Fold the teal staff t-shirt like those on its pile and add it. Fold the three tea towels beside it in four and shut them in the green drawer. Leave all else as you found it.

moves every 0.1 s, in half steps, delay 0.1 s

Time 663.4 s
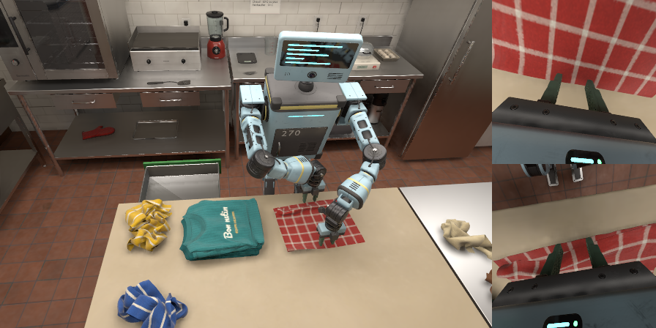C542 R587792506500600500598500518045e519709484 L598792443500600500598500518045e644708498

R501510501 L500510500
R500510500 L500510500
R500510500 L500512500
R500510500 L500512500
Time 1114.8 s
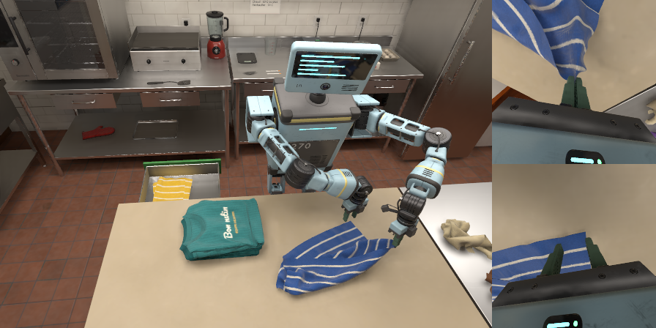C542 R629786474500600500591500542043e557706467 L659763424501599486585506552002e698682493

R494526503500504500500
R497516503
hold
hold
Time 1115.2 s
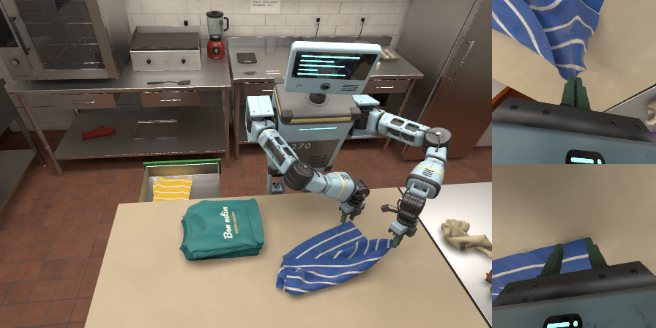C542 R628792475500600500592500539043e557709468 L659763424501599486585506552002e698682492

hold
R500504500
R500506500
R500508500
R499510501
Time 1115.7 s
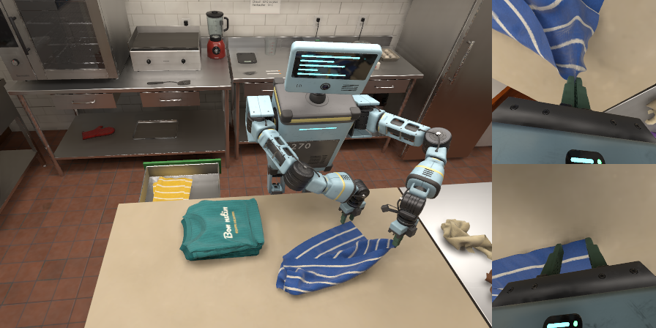C542 R628792475500600500592500540043e557709468 L659763424501599486585506552002e698682492

R499512501
R500512500
R500510500501500499500
R500510500
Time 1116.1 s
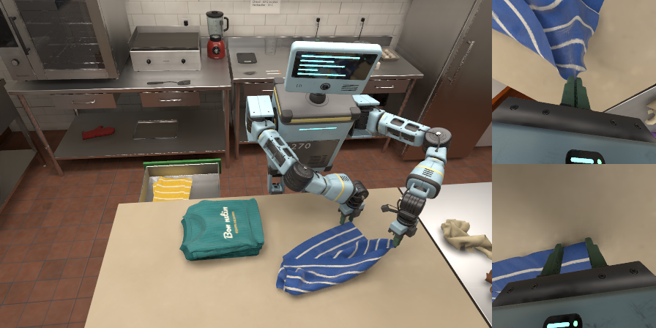C542 R627795475500600500592500540043e557711468 L659763424501599486585506552002e698682492

R500508500
R500500500
hold
hold
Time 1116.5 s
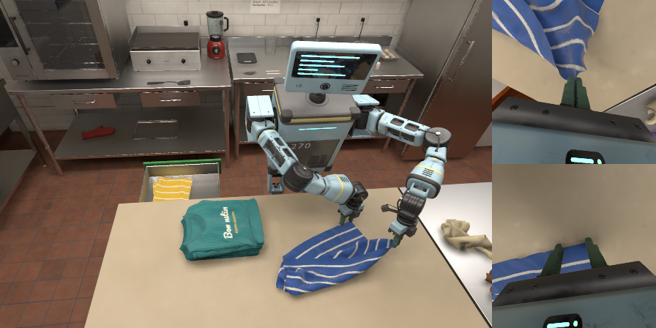C542 R627796475500600500592500540043e557712468 L659763424501599486585506552002e698682492

hold
hold
hold
hold
R500502500
R500504500
R500506500
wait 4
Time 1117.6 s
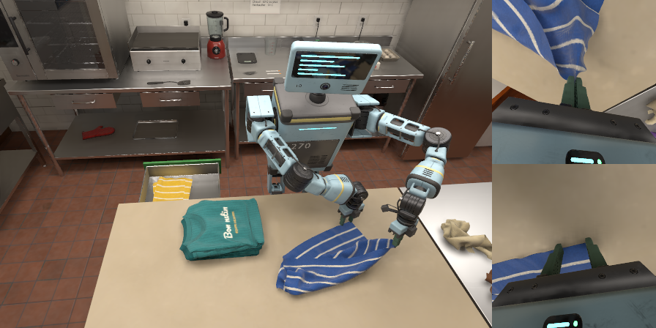C542 R627796475500600500592500540043e557712468 L659763424501599486585506552002e698682492

R500506500500500500494
hold
R497506497500500500493
hold
R494504497500500500497
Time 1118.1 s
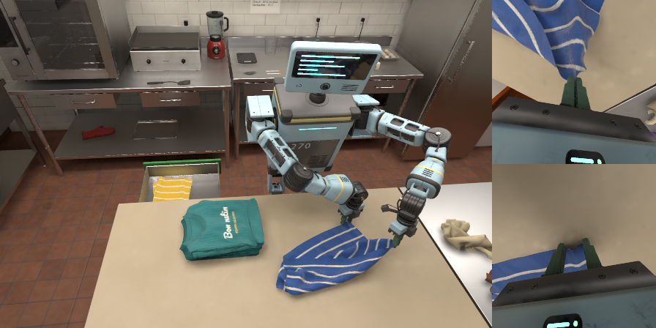C542 R627796475500600500592500539032e557712468 L659763424501599486585506552002e698682492

R493506496
R494506497500500500495
R494506497
R494506497500500500497
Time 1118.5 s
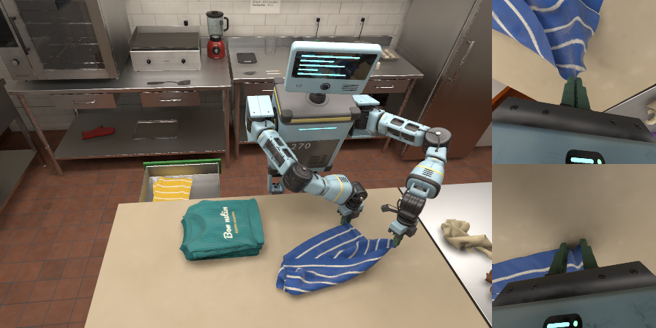C542 R626796475500600500592500539024e556711468 L659763424501599486585506552002e698682492

R493506496
R494506497501500501495
R494506497
R494506497500500500496
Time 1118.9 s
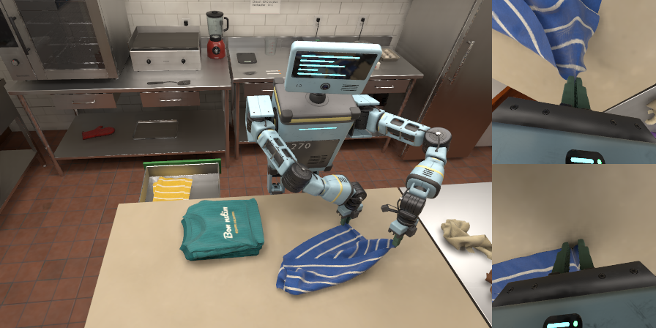C542 R625796474500600500592500539016e555711467 L659763424501599486585506552002e698682492

R491506497
R493506499500500500494
R490506496500500500494
R490506496
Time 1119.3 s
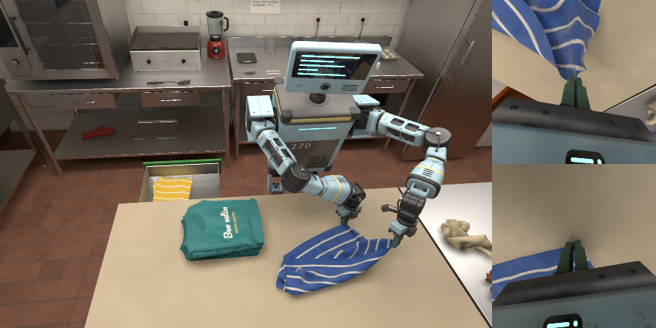C542 R624796474500600500592500539003e554711467 L659763424501599486585506552002e698682492

R491506495501500501495
hold
hold
hold
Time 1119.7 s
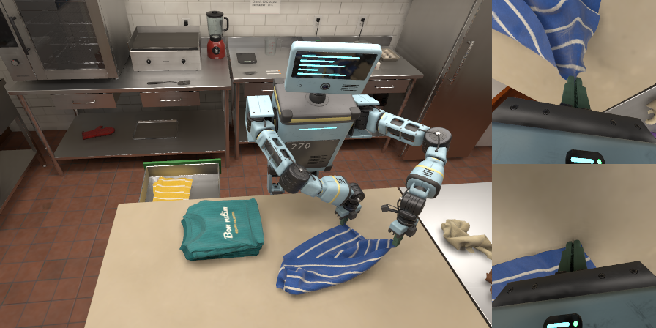C542 R623796473500600501592499539002e553711466 L659763424501599486585506552002e698682493

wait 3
R496490499499496501500 L500490500500498500500
R491472497499492501500 L501480501500494500500
R489448497500490500500 L500468503499490501500
R484434499500488500500 L500460506500490503500
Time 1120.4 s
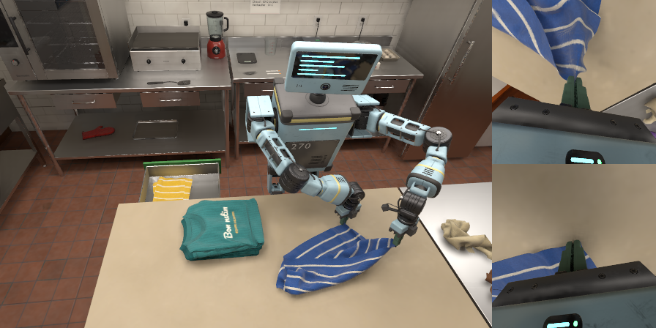C542 R622793473500600500591500542002e552709465 L659760424502599486584506554002e698681493

R484428499499486501500 L500456506500488503500
R483428498499486501500e481448488 L500456506501488501500
R482430496499484501500e478448488 L499456507501488501500
R477430495499484501500e476454488 L499452507499486501500
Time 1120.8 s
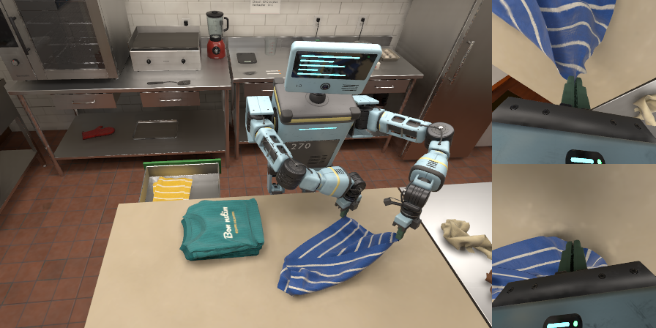C542 R619777473500600499586500551002e547700462 L659751425501599486579507561002e699677495

R476432496499484501500e474456489 L497456509499486501500
R474428495496482502500 L496452510497484503500
R470432494496482502500 L496452510497484503500
R467436494494482503500 L496454513497484503500
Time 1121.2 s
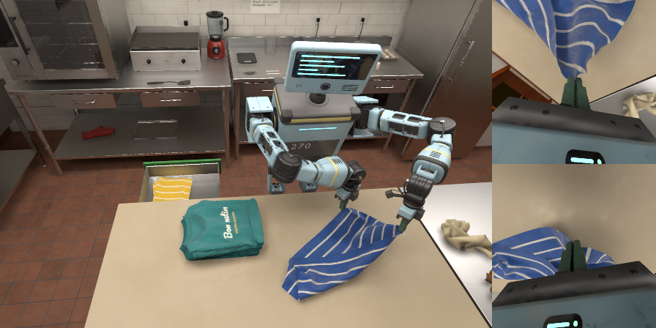C542 R614761471500600497579502561002e541689459 L659740427501599485572509569002e701672498

R466436492494482503500 L495454514496484504500
R464438494496482502500 L493454516497484503500e505472518
R463438492496482502500 L493454516497484503500
R462438491494482503500e462456502 L492454517497484503500
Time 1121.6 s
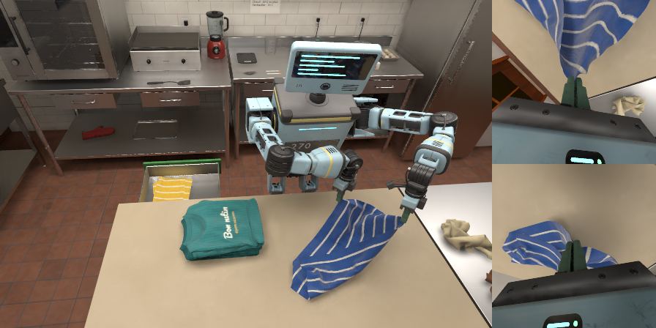C542 R606747470500600493570505572002e533680458 L658730430501598483562513577002e702667502

R460438493494482503500e460456504 L492454520497484503500
R460438493494482503500e456460505 L492452520497484503500
R459440494496482502500 L492454520497484503500
R460438493496482502500 L489452520496484502500
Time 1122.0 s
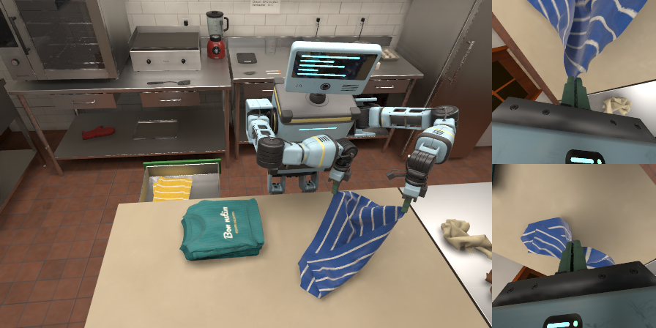C542 R597733469500599489559509580002e524671459 L656720434501598481552516584002e703662505

R459440491494482503500 L491456521497484503500
R460438493494482503500 L492450523497484503500
R463438492496482502500 L492450523497484503500
R463438492496482502500 L491450524497484503500
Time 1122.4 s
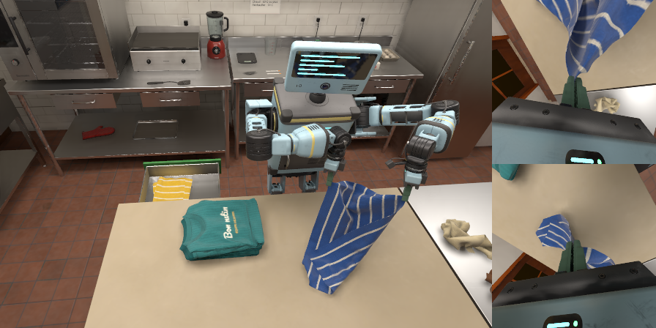C542 R588719467501599485547513588002e513664461 L654709439502598478541519589002e704658509

R462436491494484503500 L491450524497486503500
R463434492493484504500e465466519 L491448524496486504500
R466436492493482504500e467466521 L492448526496484504500
R466434492493482504500 L491446527496484504500e496472524
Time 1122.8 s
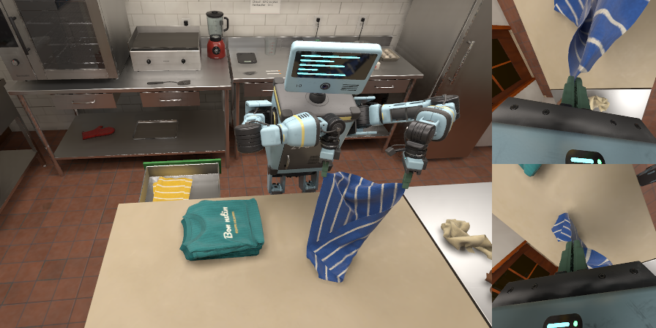C542 R580705466501598481534517592002e505658464 L652697444502597476530523593002e704653513

R466434492493484504500 L489446529496484504500
R464434494493484504500 L488444530494484503500
R466434492493484504500e468462531 L488446533497486503500
R466434492493484504500e467456538 L488444533497486503500e499490510
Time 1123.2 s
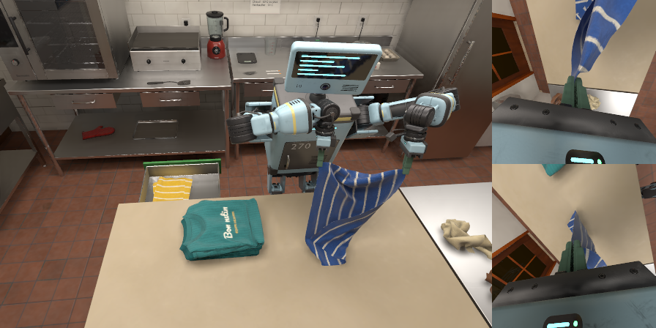C542 R572690464502597476521523595002e498653468 L650685451502596472518527595002e703648518

R466432492493482504500e467454543 L488442533496484504500e499494507
R466438492494482506500e473468535 L490448534497484506500
R467430494492484506500e478474529 L488438536496484504500
R467432494493484504500e482482522 L487440537496484504500e490480513
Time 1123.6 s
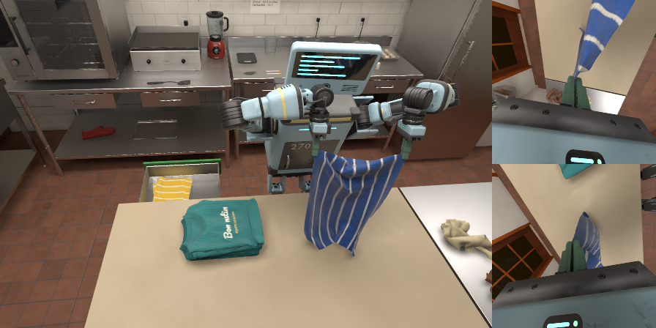C542 R565675463502596472507528596002e491644477 L647673458502595470506530595002e702645521

R469434492493484504500e484486520 L485444539496486504500e493488504
R470438491493484504500e482480527 L488446536496486504500
R476448494493486504500e484476532 L491452530497488503500
R482464496496492504500e489486520 L492468523499492501500
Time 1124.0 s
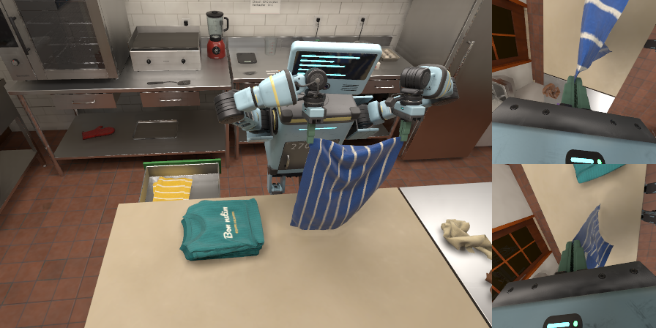C542 R558660461503594467494533594002e487639483 L644659466503594467494533594002e700641524

R490480499499496501500e496492510 L495482511499496501500
L500494503
hold
hold
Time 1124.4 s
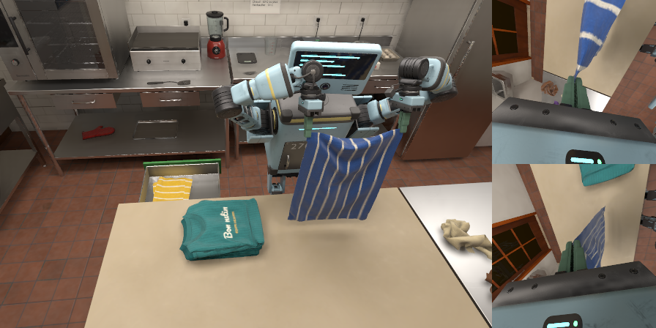C542 R555655461503594466489535593002e485637486 L643655470503594466490534594002e699638525

R500500500
hold
hold
hold
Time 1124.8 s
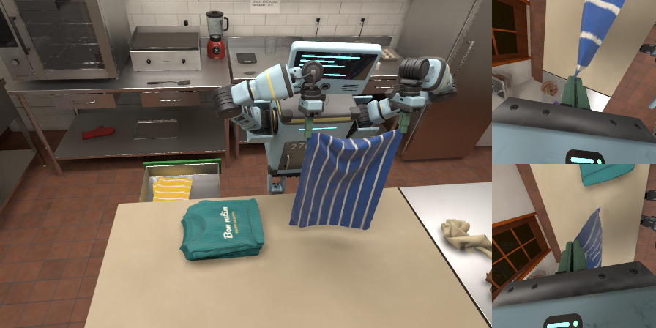C542 R555655461503594466490534593002e485637485 L643655470503594466490534594002e699638525

hold
hold
R499500504 L500500503
R497500506 L500502508
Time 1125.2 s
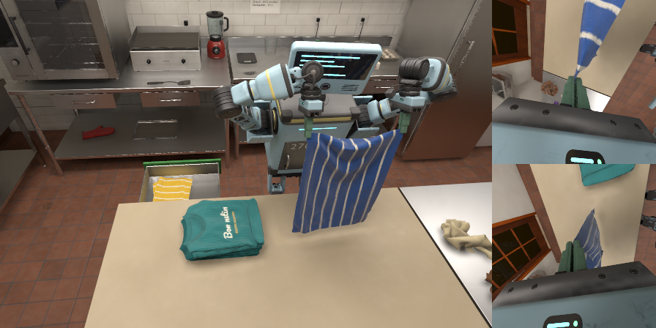C542 R555656461503594466490534593002e485637485 L643655470503594466490534594002e699638525

R496500507 L500502511499498499500
R496500510 L502502510
R496502510 L502502510500500500500
R496502510 L500502511
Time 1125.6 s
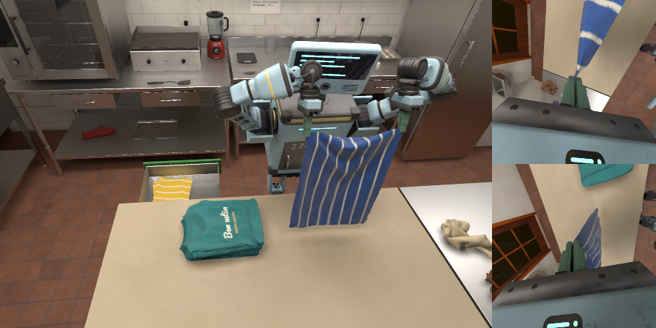C542 R554656462503594466490535593002e484637486 L644655472504594466490535593002e700639526

R496500510 L500500511
R495500509 L500500511
R495502509 L500502511e504508496
R496502510 L502502510e504510490
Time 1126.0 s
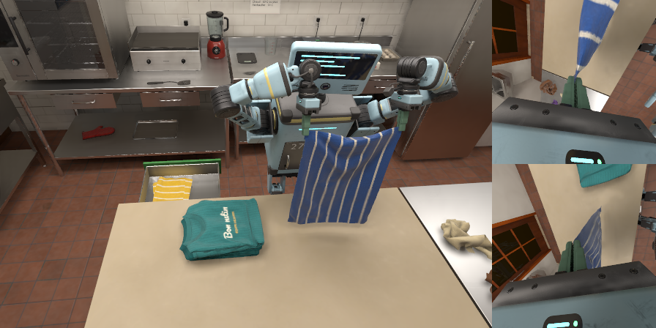C542 R554656465503594466490535593002e483637487 L644656474504594466490534593002e701639528

R496500510 L502502510e506508494
R496498510 L502500513e504504501
R496502510 L502502513
R495502509 L500502511
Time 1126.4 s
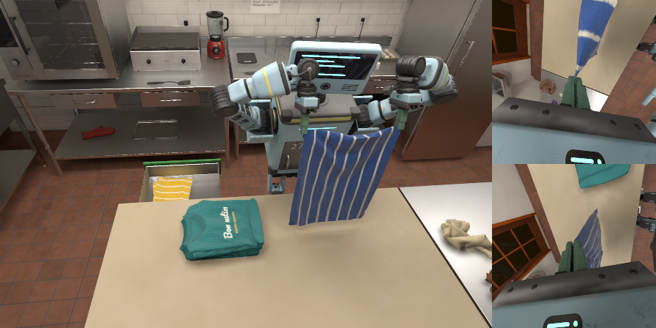C542 R553656467503594466490535593002e482637487 L644656477504594466490534593002e702641527

R496500510 L500500511
R496502510 L502502510
R496500507 L502502507
R497500506 L502500507
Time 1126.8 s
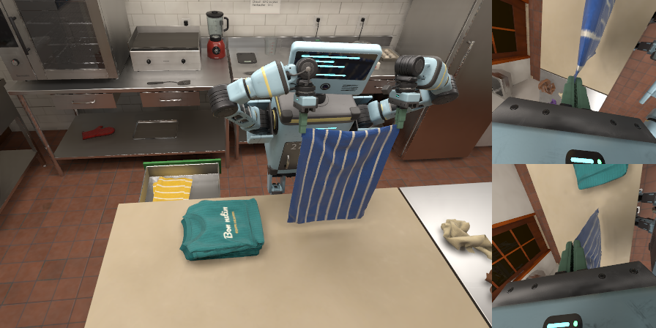C542 R552656469503594466489535593002e481638488 L644656479504594466490534593002e703641528

hold
R499500501
hold
hold
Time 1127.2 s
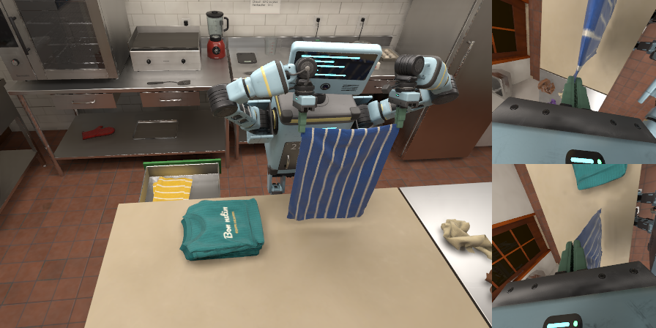C542 R551656470503594466490534593002e481638488 L644656480504594466490534593002e703642528

hold
hold
hold
hold
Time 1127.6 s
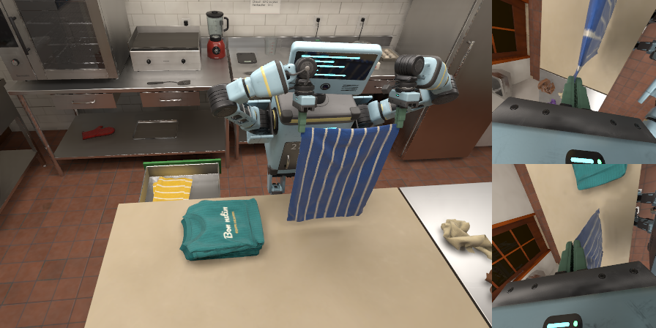C542 R551656470503594466490534593002e481638488 L644656480504594466490534593002e703642528

hold
hold
hold
hold
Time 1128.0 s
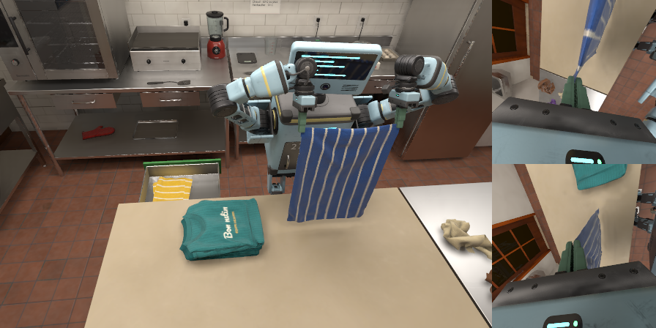C542 R551656470503594466490534593002e481638488 L644656480504594466490534593002e703642528

hold
hold
hold
hold
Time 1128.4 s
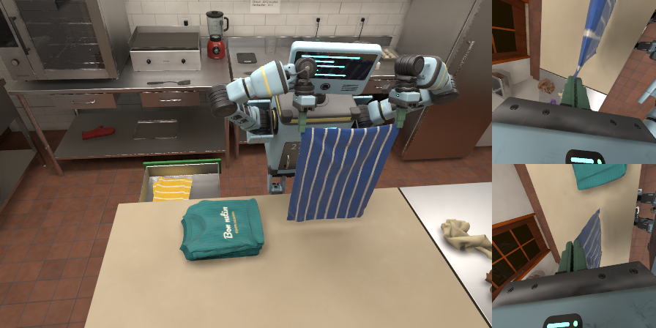C542 R551656470503594466490534593002e481638488 L644656480504594466490534593002e703642528

hold
hold
hold
hold
hold
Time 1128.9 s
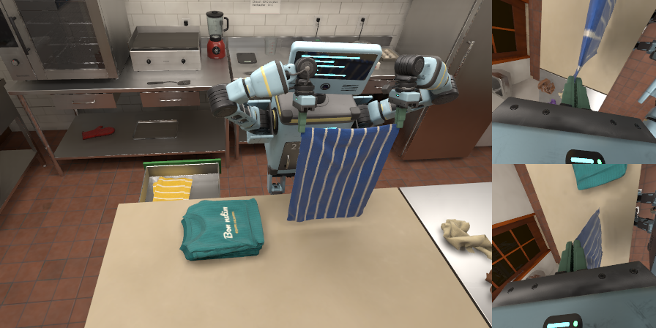C542 R551656470503594466490534593002e481638488 L644656480504594466490534593002e703642528

hold
hold
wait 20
R500502503501500499500 L499502504
R499506507 L499506507501498499500
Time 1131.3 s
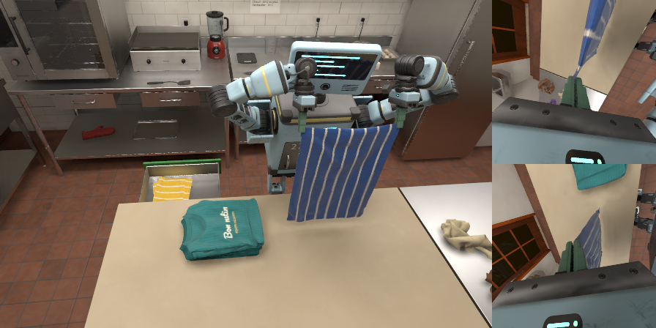C542 R551656470503594466490534593002e481638488 L644656480504594466490534593002e703642528

R499508513503500500500 L497508511503500500500
R499510516504500501500 L498510514504500501500
R499510516506500500500 L499512516504500501500
R498510517506500500500 L499512518506500500500
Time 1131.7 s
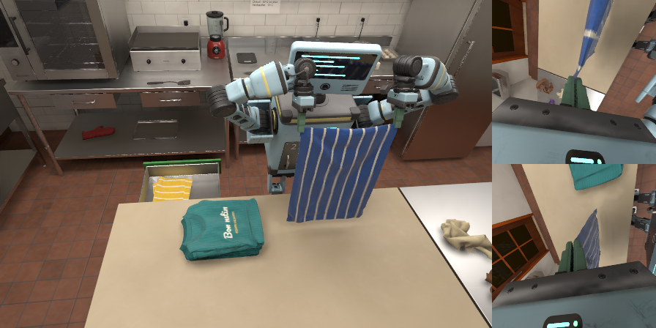C542 R551658472503595468490532594002e480638488 L644658482504595468490532594002e704642529

R498512517504500501500 L498510517506500500500
R498512517504500501500 L498510517504498501500
R498510517506500500500 L498512517504498501500
R500510517506500500500 L498512517504500501500
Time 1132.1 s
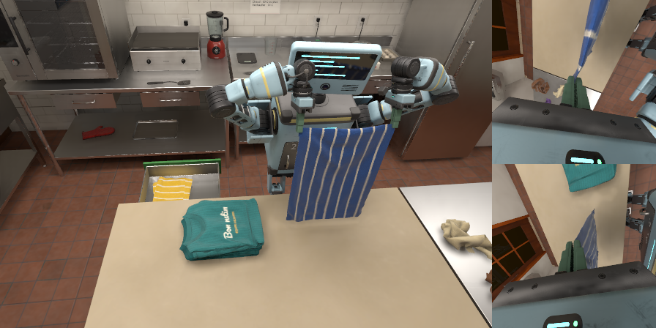C542 R551661476503596471490529595002e479638488 L643661486504596471489529595002e704643529

R499510516 L499510516506500500500
R499510516504500501500e490498507 L498510514506500500500
R498508514 L497508511e504508493
R499506510503500500500 L499506510e504510490
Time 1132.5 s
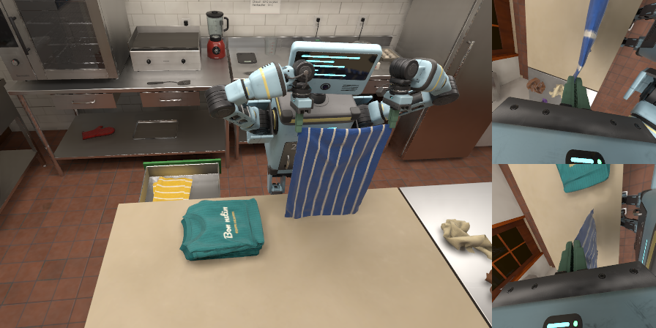C542 R550663479503597475490526596002e478638489 L643663489503597475489525596002e705643530

L500504506503500500500
R501502499 L500502500
R501508490 L500508489
R501516482 L502516480
